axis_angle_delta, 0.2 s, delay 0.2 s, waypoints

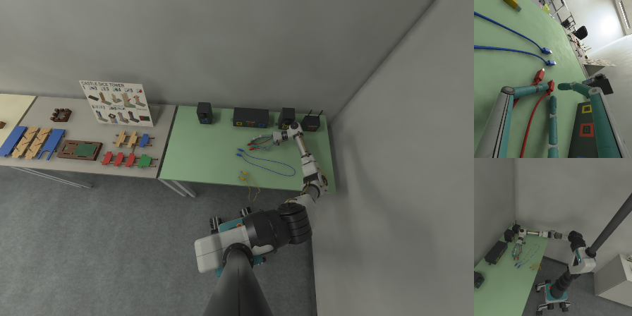R 575 -289 22, 24 89 -39, 89 -4 46, 24, tips 0 -18 200, 16 9 200, -16 10 200. Base. Camera 47 -27 1098, 38 -11 -92, -28 -96 0

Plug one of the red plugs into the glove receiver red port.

position: 0.0 0.1 -1.0; gripper: 2.4; thumb: 0.0 0.0 0.0; index: 0.0 0.0 0.0; middle: 0.0 0.0 0.0
base: 0.0 0.0 0.0
